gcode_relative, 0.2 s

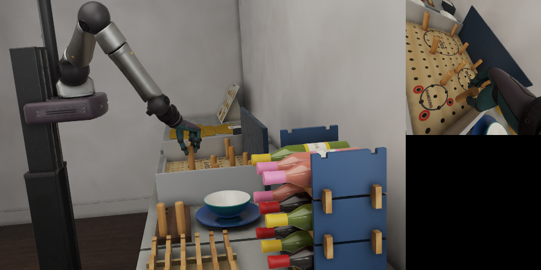R 476 -85 194, 8 6 -100, 76 64 10, 18, tips 15 30 124, 24 62 125, 6 63 125, -10 42 56, -22 42 51. Base. Camera 497 -1664 556, 2 98 -19, 100 -4 -8

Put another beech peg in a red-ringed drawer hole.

G91 G1 X-0.2 Y0.2 Z-28.6 A0.0 B0.2 C0.3 S2.8
